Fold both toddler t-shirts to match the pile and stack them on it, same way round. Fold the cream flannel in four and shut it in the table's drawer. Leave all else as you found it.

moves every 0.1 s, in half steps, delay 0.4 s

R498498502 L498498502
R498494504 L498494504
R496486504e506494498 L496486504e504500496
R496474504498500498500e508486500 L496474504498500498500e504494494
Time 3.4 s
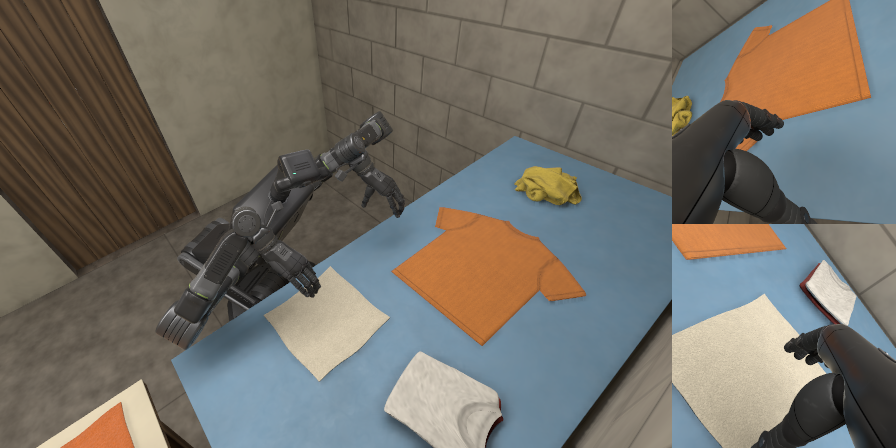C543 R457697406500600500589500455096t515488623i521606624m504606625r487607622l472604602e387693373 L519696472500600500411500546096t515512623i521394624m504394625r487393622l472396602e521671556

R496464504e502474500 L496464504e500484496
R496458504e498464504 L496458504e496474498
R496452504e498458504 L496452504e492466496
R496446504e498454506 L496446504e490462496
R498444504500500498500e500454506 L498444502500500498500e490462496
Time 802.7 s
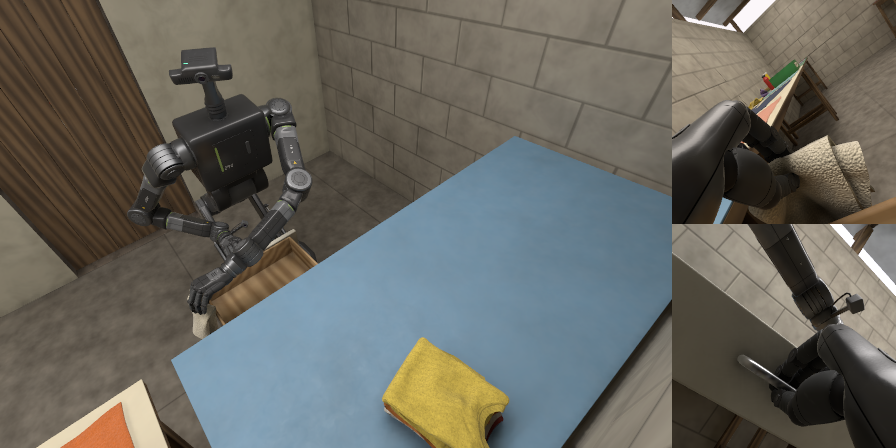C543 R395751473554547430530412464000t514543623i521551624m504548624r487551622l472556610e288723523 L376726410456580460560560554006t513467625i520445626m504445628r487452622l472451609e451693508

Rl501496499 L527510521504502496500
L527510521504502496500
L527512519504502496500
L525514519504502496500
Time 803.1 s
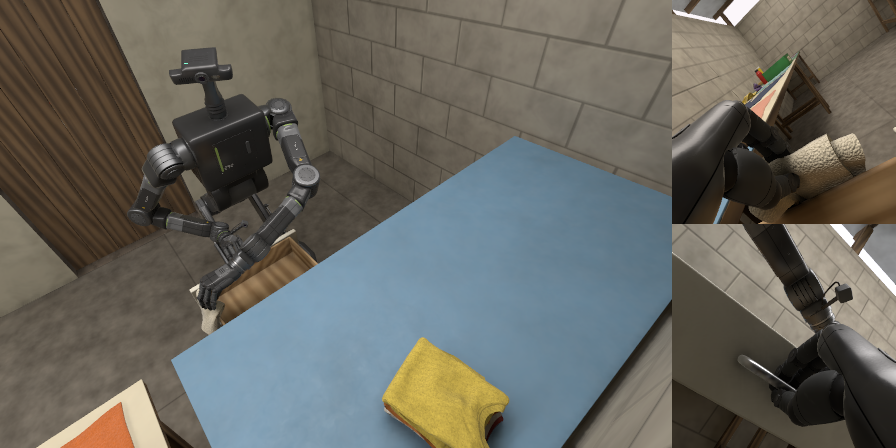C543 R395751473554547430530412464000t514543623i521551624m504548624r487551622l471556610e288723523 L382728414458583464563555555006t513467625i520446626m504445628r487452622l472451609e458691509

L525516519502502496500
L525516519502504496500
L525516517504504498500
L522516515504502498500
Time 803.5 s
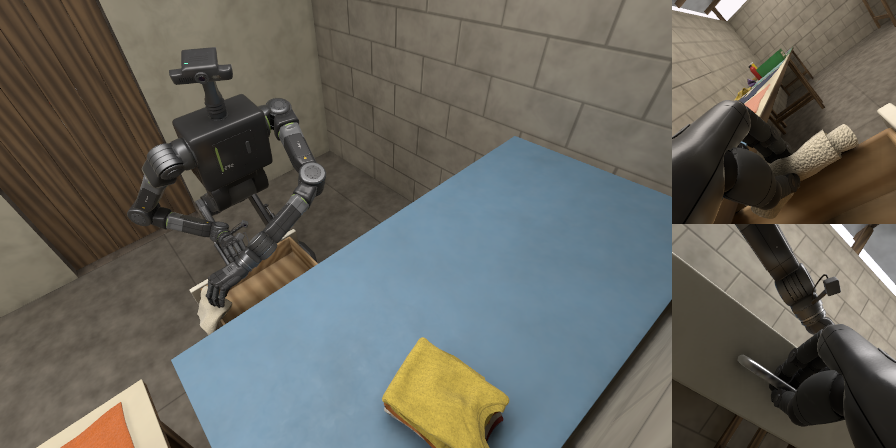C543 R395751473554547430530412464000t514543623i521551624m504548624r487551622l471556610e288723523 L387731417460585466565552555007t513468625i520446626m504446628r487452622l472451609e463691511

L523518517504502498500
L521518517502502496500
L522520515502502496500
L522520515504502496500
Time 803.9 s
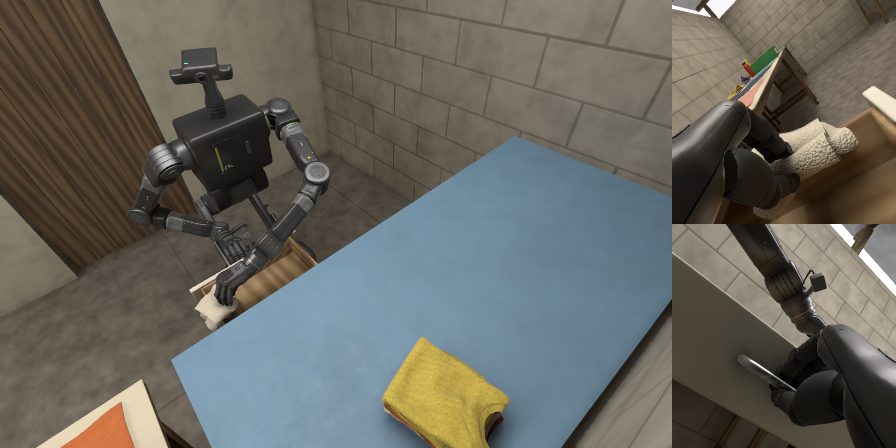C543 R395751473554547430530412464000t514543623i521551624m504548624r487551622l471556610e288723523 L392734421461587468567550555006t514468625i520446626m504446628r487453622l472451609e466693514

L522520515
L522518515502502498500
L520516515502502496500
L521514517502502496500
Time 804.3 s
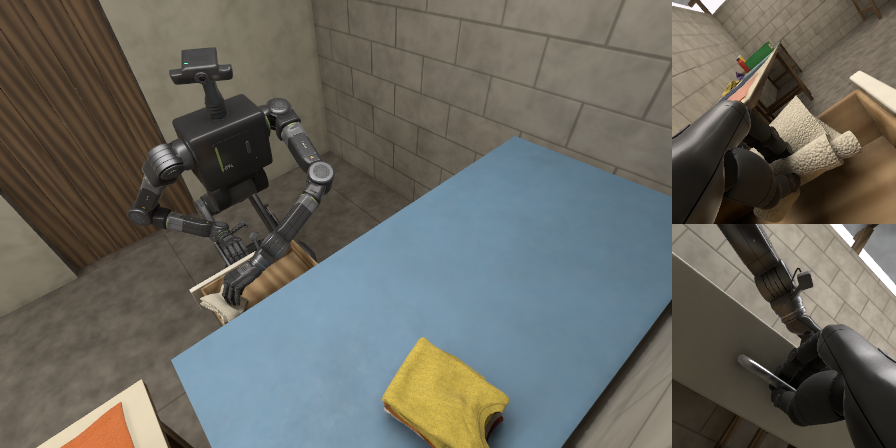C543 R395751473554547430530412464000t514543623i521551624m504548624r487551622l471556610e288723523 L396739424463588471569547555006t514467625i520446626m504446628r487453622l472451609e469694516

L523514517e516496509
L523514517504500498500e516498509
L520510515e514498510
L521510517504502496500
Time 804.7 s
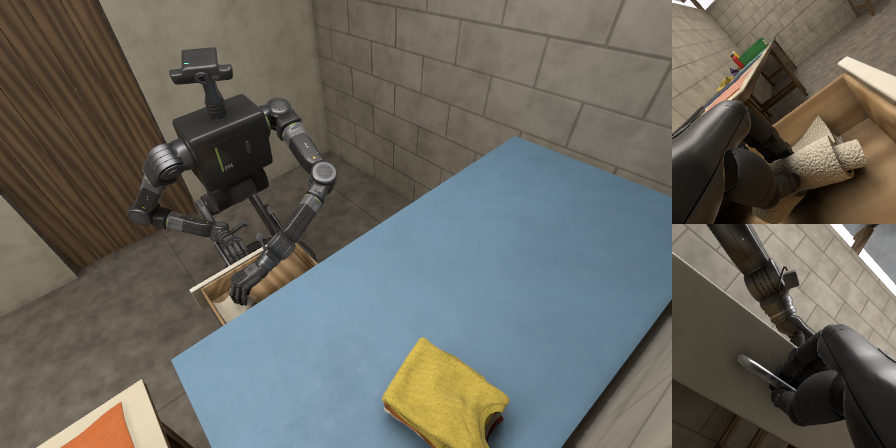C543 R395751473554547430530412464000t514543623i521551624m504548624r487551622l471556610e288723523 L400742427465590472571545555006t514468625i520446626m504446628r487453622l472451609e471696518

L521510517
L523510517
L522510515502500498500
L520508515
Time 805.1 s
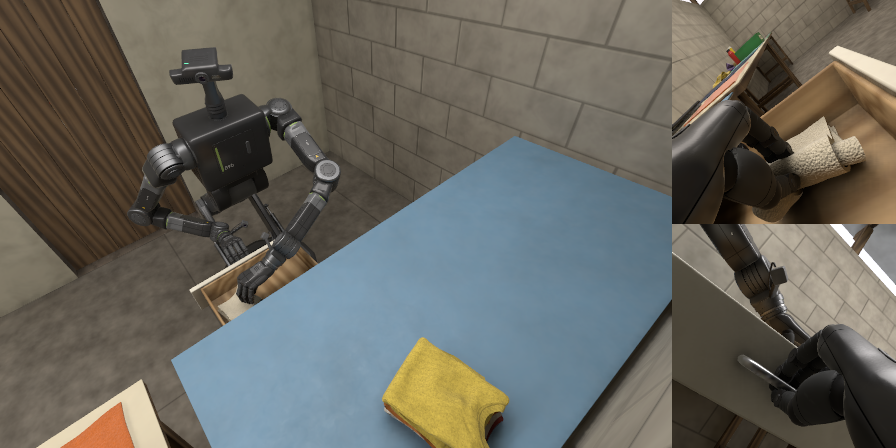C543 R395751473554547430530412464000t514543623i521551624m504548624r487551622l471556610e288723523 L405745430467591475572542555006t514468625i520446626m504446627r487453622l472451609e474695521

L518506515502500496500
L518506515
L518504513502500498500
L518506515504502498500
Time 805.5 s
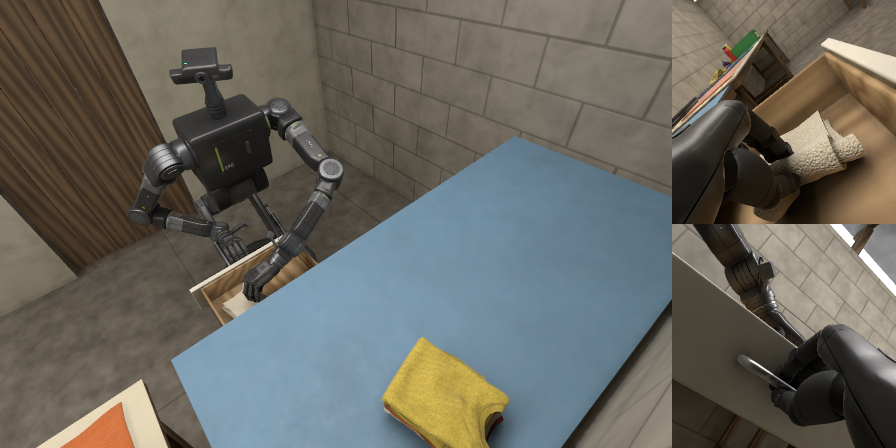C543 R395751473554547430530412464000t514543623i521551624m504548624r487551622l471556610e288723522 L409747433468591475573541556006t514468625i520446626m504446627r487453622l472451609e477696523

L518506513
L516504513502500498500
L514504514
L514504512502500498500
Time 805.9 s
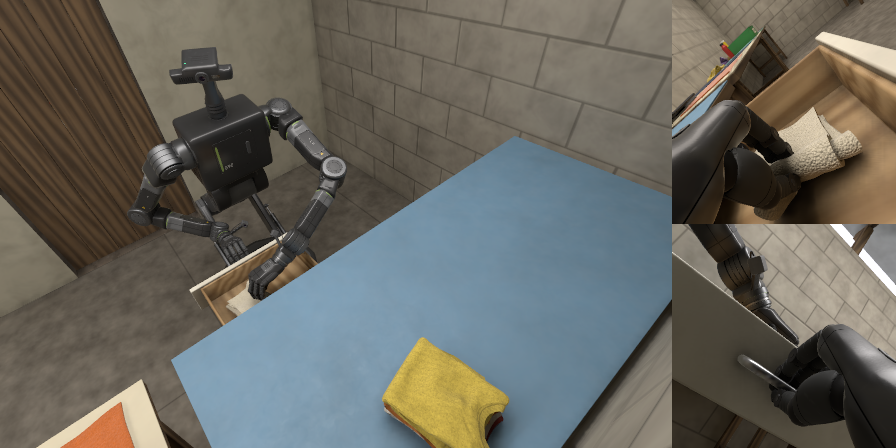C543 R395751473554547430530412464000t514543623i521551624m504548624r487551622l471556610e288723522 L412749436469592477573538556006t514468625i520446626m504446627r487453622l472451609e480696525

L512504512
L512504510502500498500e510492504
L512504510e510492504
L512502508
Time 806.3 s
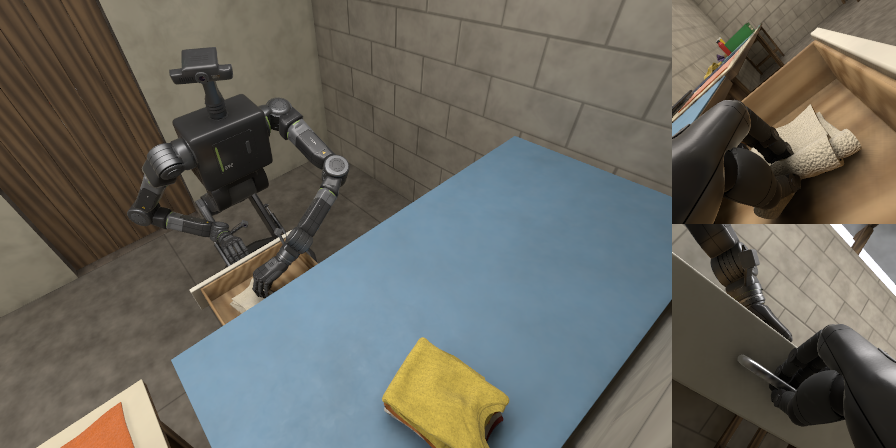C543 R395751473554547430530412464000t514543623i521551624m504548624r487551622l471556610e288723522 L415750438470593478574537556007t514468625i520447626m504446627r487453622l472451609e482696527

L508502506
L504502504
hold
hold
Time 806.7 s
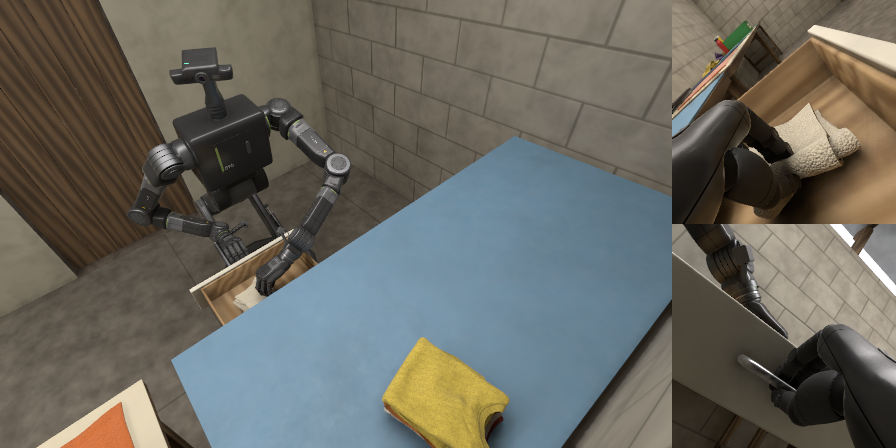C543 R395751473554547430530412464000t514543623i521551624m504548624r487551622l471556610e288723522 L417750439471593478574536556007t514468625i520447626m504446627r487453622l472451609e484695528

Rl502495499 L500498500
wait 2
Rl501495498
hold
L502502502t503483495i500507497m500504497r499495501l499495501
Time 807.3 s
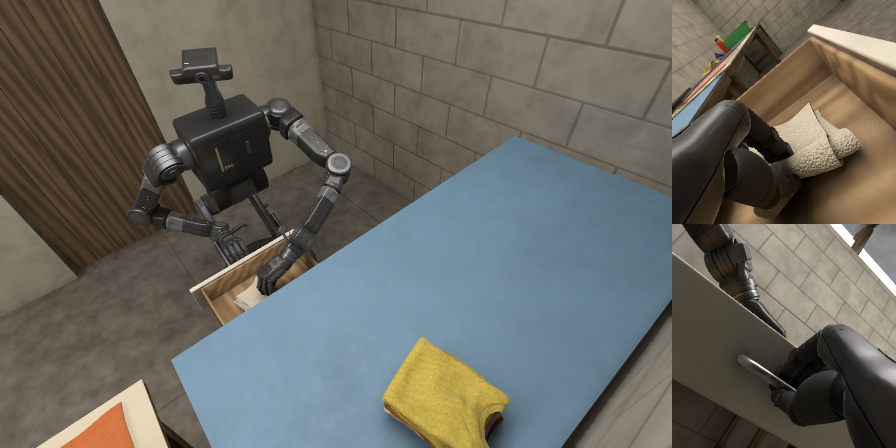C543 R395751473554547430530412464000t514543623i521551624m504548624r487551622l472556610e288723522 L418750439471593478574536556007t514468625i520447626m504446627r487453622l472451609e484695528

Rl501496499 L502502502502500496500t502499498i501491500m500490499r499484501l497486502
L502502502t501515499i501480500m500475500r499473502l499474501
L500500502504500494500t501519500i500478500m501481499r500475500l501474499
L500498502504500496500t500519500i500478498m501483498r501486498
L500494502504500494500t500509500i500489499m501488497r501492498l502491498
L502496502506500494500t500502500i500496500m500494500r501495499l501495499
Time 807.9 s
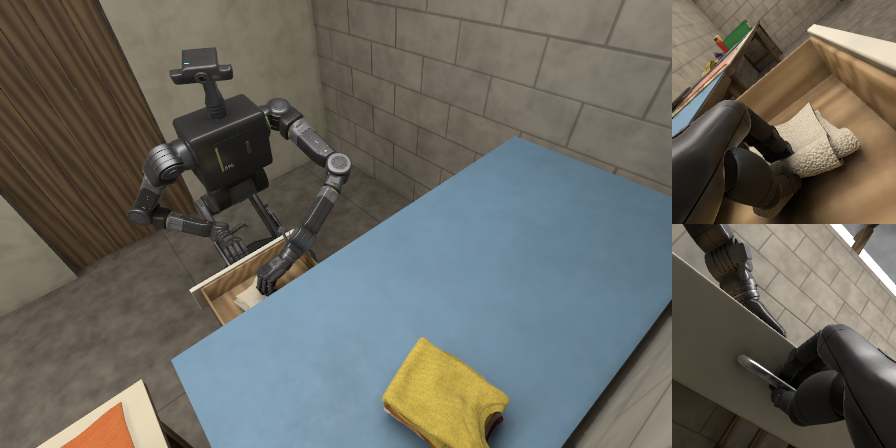C543 R395751473554547430530412464000t514543623i521551624m504548624r487551622l471556610e288723522 L418751440472594479575535557012t514469624i521442626m504440626r486443623l470442611e484694528

L502494500506500494500m499500501
L502498502506500494500i500502500r500498500
L502496502504500492500i500501500
L502496502506500492500m500501500
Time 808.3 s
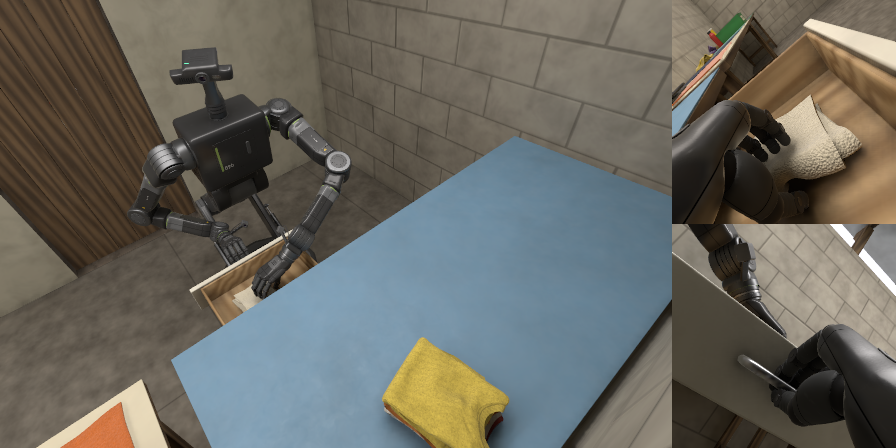C543 R395751473554547430530412464000t514543623i521551624m504548624r487551622l471556610e288723522 L418750440476595481576530557055t515488624i521418625m505417624r487422622l472419609e484690526

L502494502506500494500
L500496502506500494500
L500496502504500494500
L502496502504500494500
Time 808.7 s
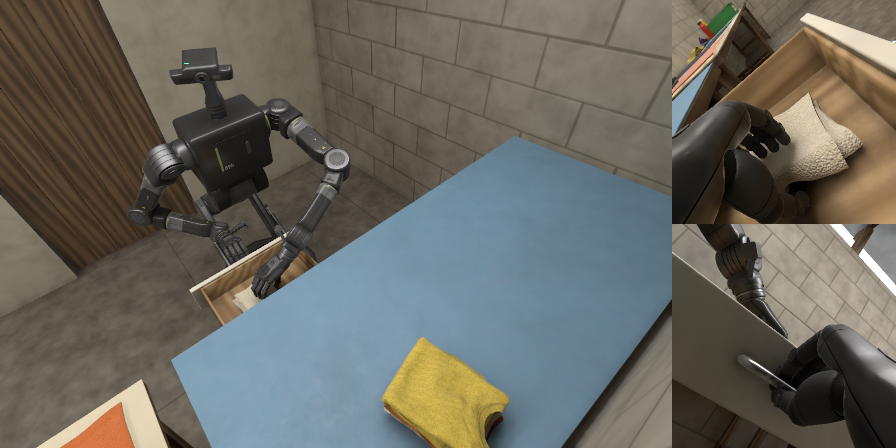C543 R395751473554547430530412464000t514543623i521551624m504548624r487551622l471556610e288723523 L419750440481597485577525558052t515487625i521420626m504419625r487419622l472417609e484686524

L502496502504500494500
hold
L500498502502500496500
Rr501496498 L500498502502500498500
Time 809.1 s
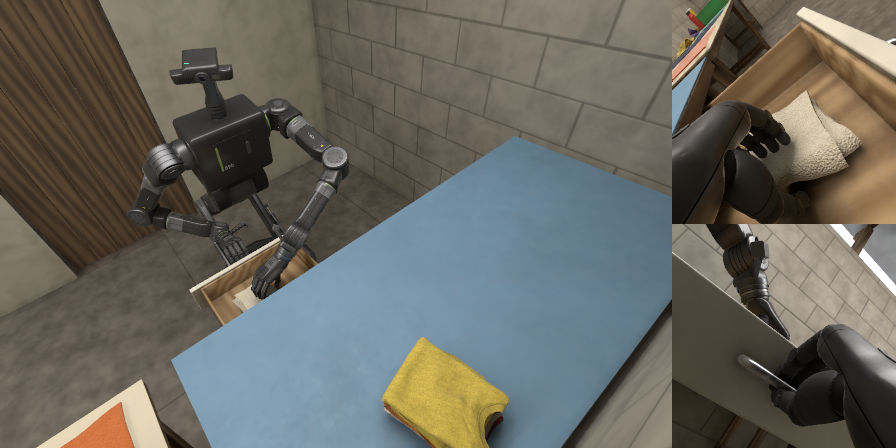C543 R395751473554547430530412464000t514543623i521551624m504548624r487551622l471556610e288723523 L419750440485598488578519559052t515487625i521420626m504419625r487419622l472417609e483683522

hold
hold
L502498502
Rl502495499 Lt500502500i500498500m500498500r500498500l500498500
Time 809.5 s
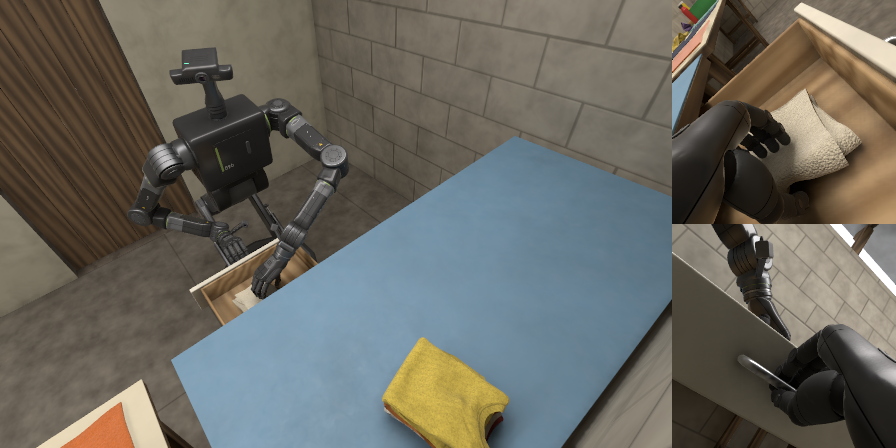C543 R395751473554547430530412464000t514543623i521551624m504548624r487551622l471556610e288723523 L419750441488599490579515560052t515487625i521420626m504419625r487419622l472417609e483681521

L506496504t500504500i500496500m500496500r500496500l500496500
L508494508r500496500
L512490510502500498500
L512486512502498498500
L512482512e512474504
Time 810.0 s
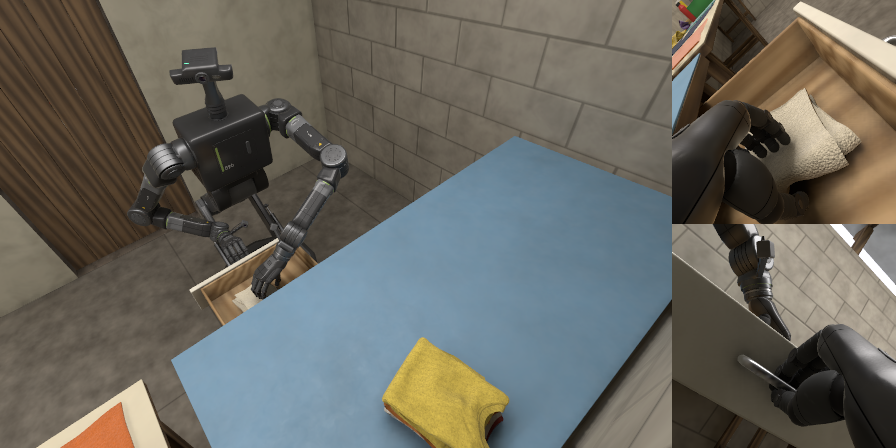C543 R395751473554547430530412464000t515543623i521551624m504548624r487551622l472556610e288723523 L419749441488599491579515560057t515489625i521417626m504417625r487417622l472414609e483681521

L510478510
L508472508502498498500
L504468508
L504466508502496498500
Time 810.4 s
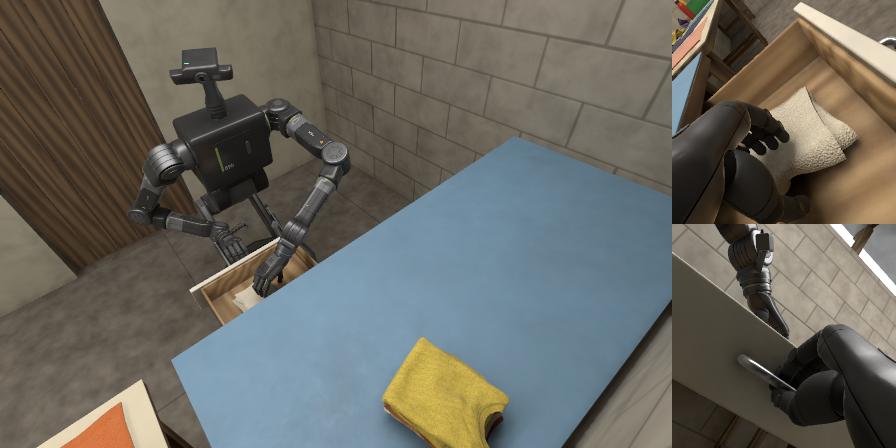C543 R395751473554547430530412464000t514543623i521551624m504548624r487551622l472556610e288723523 L422747443489599491578514560060t515491625i521416626m504416625r487415622l472413609e485678522

L504464508
L504464508502496498500
L504464510
L502466512502498498500
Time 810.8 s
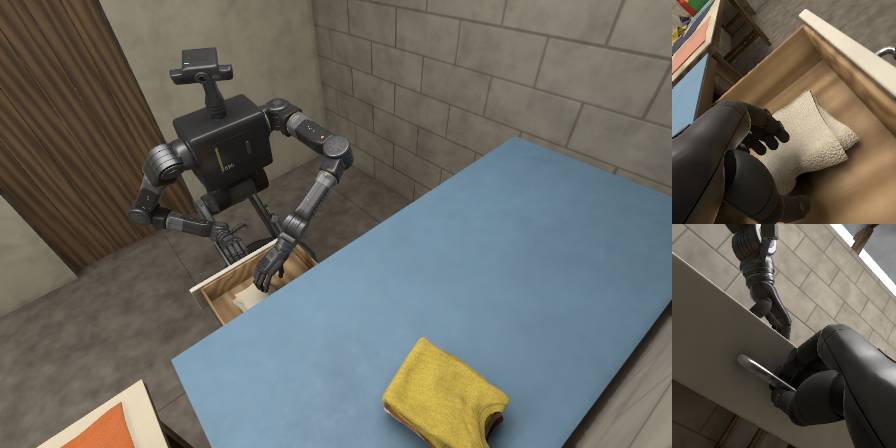C543 R395751473554547430530412464000t514543623i521551624m504548624r487551622l472556610e288723523 L423741444491599492577512562060t515491625i521416626m504416625r487415622l472413609e487672523

L502464512502498498500
L502466512502498498500e504460504
L502466512502496498500e504462504
L502470512e504466504
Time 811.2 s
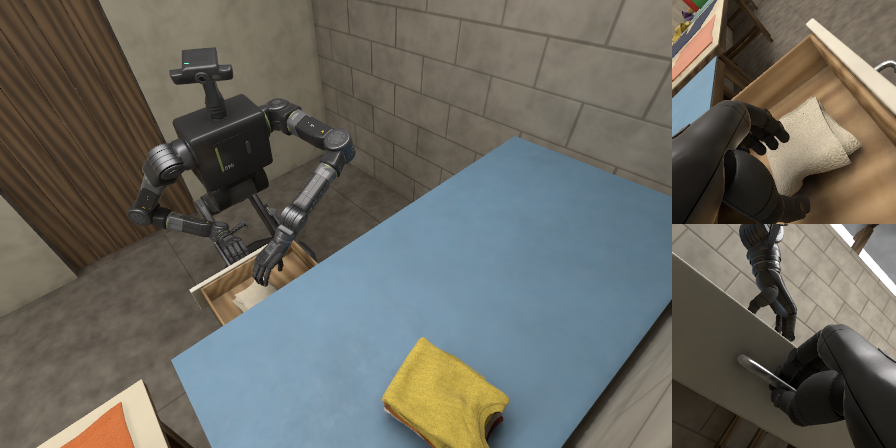C543 R395751473554547430530412464000t514543623i521551624m504548624r487551622l472556610e288723523 L423735446492599493576511564060t515491625i521416626m504416625r487415622l472413609e489666524

L500472514502498498500e504472506
Rl501494498 L500474512502498498500
Rr501497499 L498474510
L498480510502498500500
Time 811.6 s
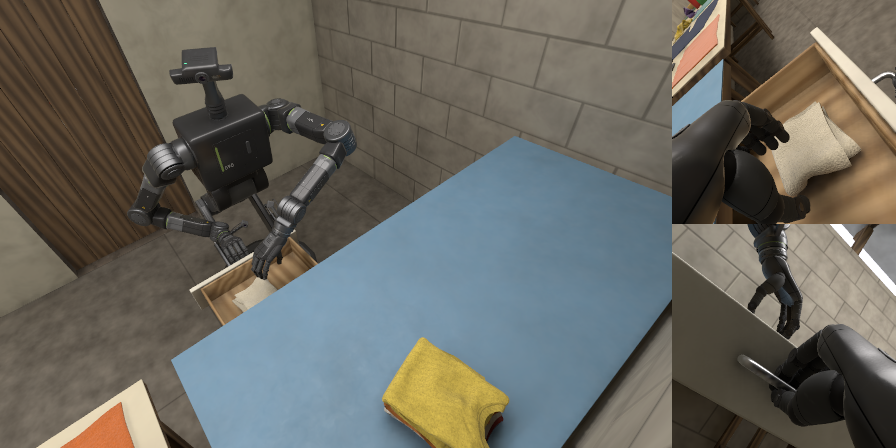C543 R395751473554547430530412464000t514543623i521551624m504548624r487551622l472556610e288723523 L424729448493600494575509565060t515491625i521416626m504416625r487415622l472413609e490659525

L500482508
L500488506
hold
hold
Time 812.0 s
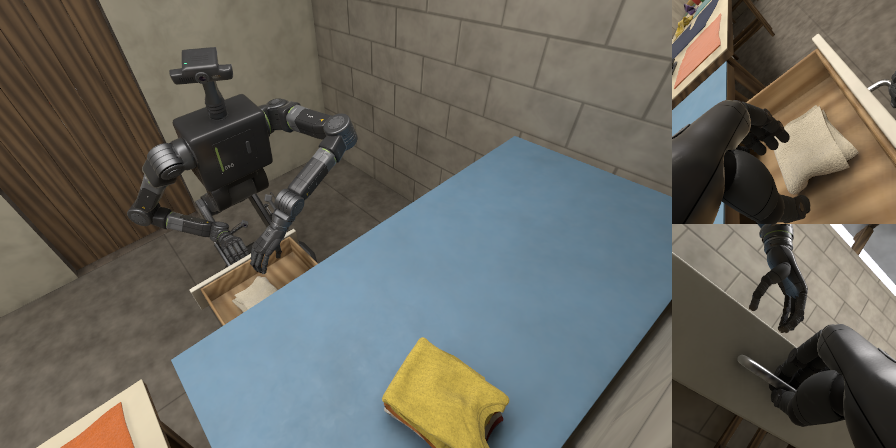C543 R395751473554547430530412464000t514543623i521551624m504548624r488551622l471556610e288723522 L423724450494600495575507566060t515491625i521416626m504416625r487415622l472413609e490655526

hold
L502508498502500496500
L504520494504502494500
L504532490508504492500
Rl502494498 L504540490510504490500
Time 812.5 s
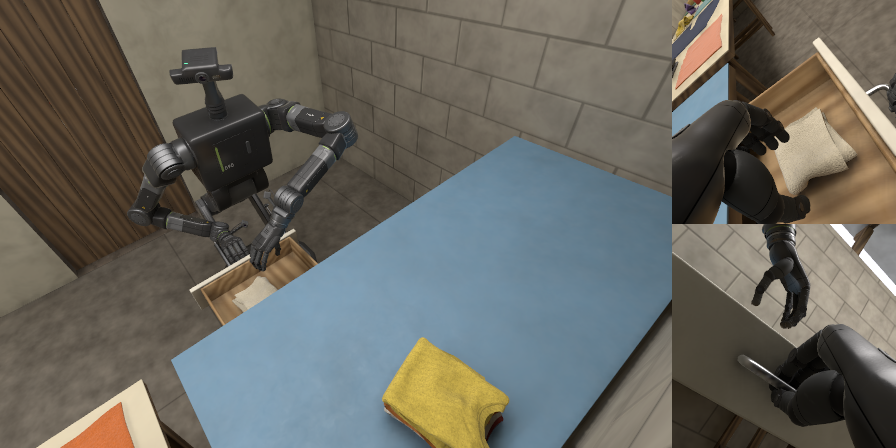C543 R395751473554547430530412464000t514543623i521551624m504548624r488551622l471556610e288723523 L423723450494600496574507566060t515491625i521416626m504416625r487415622l472413609e490654526

L506544488510504488500
L504548490510504486500e471514471
L504548494510504488500e471514473
Rt503524488 L502544496508504490500
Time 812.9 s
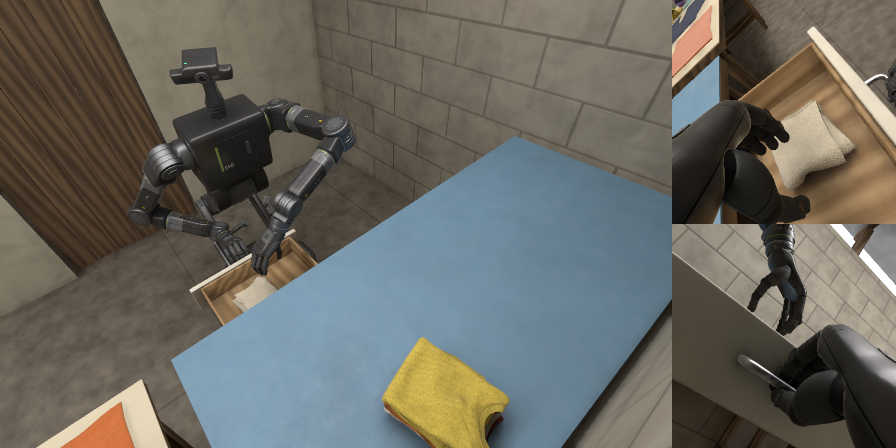C543 R395751473554547430530412464000t514543623i521551624m504548624r488551622l471556610e288723523 L424729449500600500576500565060t515491625i521416626m504416625r487415622l472413609e487657522

L502536498506504492500
L500530500504504494500
L502514500502502496500
hold
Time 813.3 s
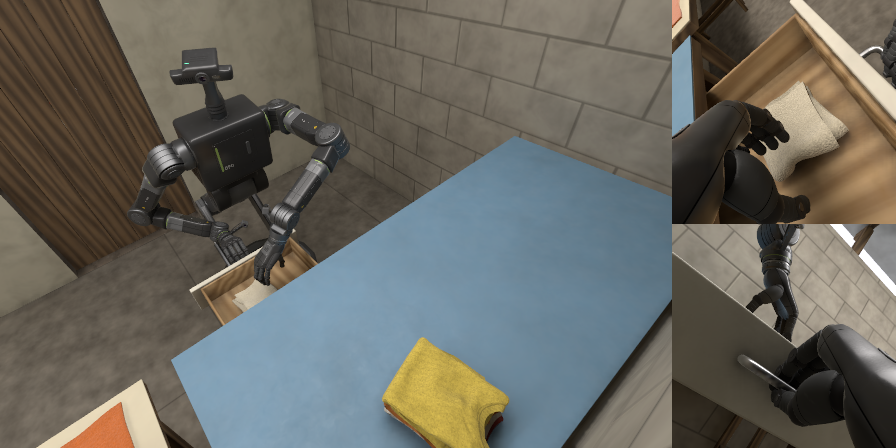C543 R395751473554547430530412464000t515542623i521551624m504548624r488551622l472556610e288723523 L425738447508599507577490563060t515491625i521416626m504416625r487415622l472413609e482660517

Rl502495498
hold
hold
Rt503524489 L500500502
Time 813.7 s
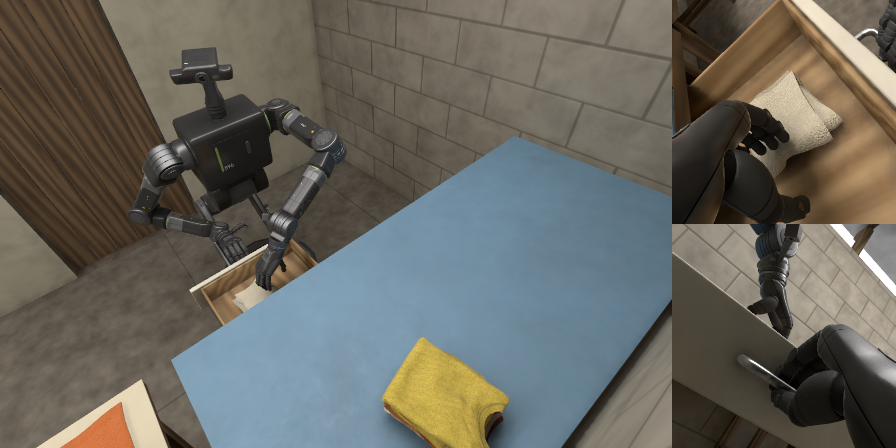C543 R395751473554547430530412464000t515542623i521551624m504548624r488551622l472556610e288723523 L425743447511599509578486561060t515491625i521416626m504416625r487415622l472413609e480662516

L500502502
Rl502495499 L500506502
L502508500
L502508500
Rl502495498 L500508502
L500510502
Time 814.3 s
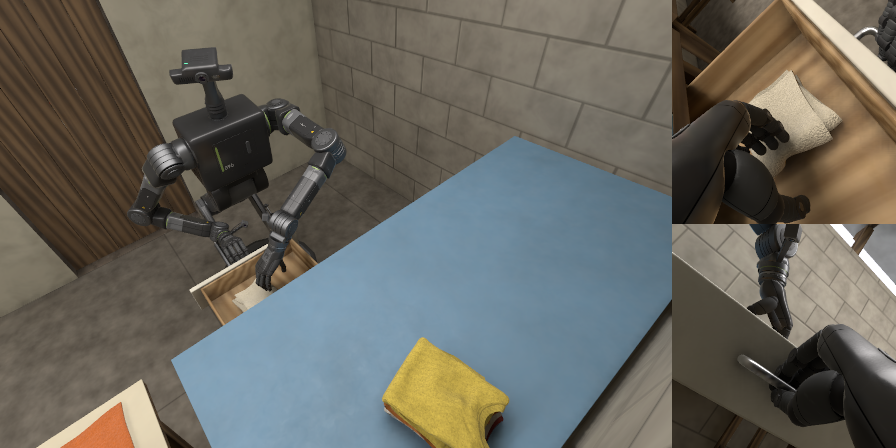C543 R395751473554547430530412464000t515542623i521551624m504548624r488551622l472556610e288723523 L425743447511599509578486561060t515491625i521416626m504416625r487415622l472413609e480663515

L500512502
L500512502
Rl502496499 L500510502
L502510502
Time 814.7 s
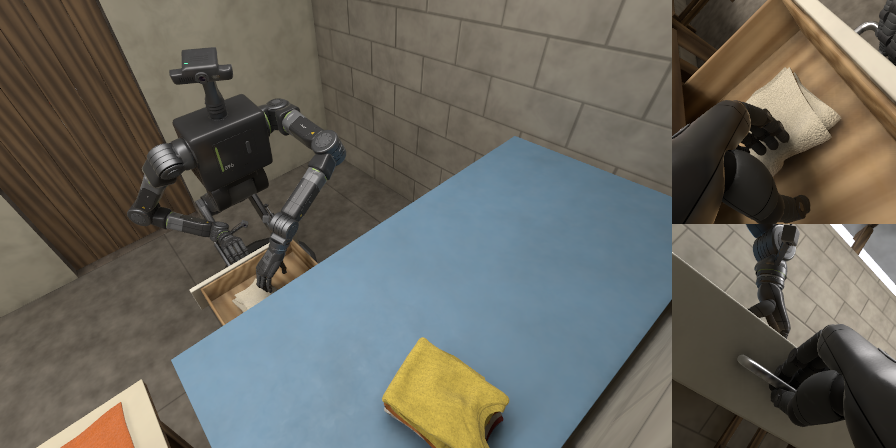C543 R395751473554547430530412464000t515542623i521551624m504548624r488551622l472556610e288723523 L425745447511599509578486561060t515491625i521416626m504416625r487415622l472413609e479664515

L502510502
L502508502
L500506502
Rl501496498 L500506502
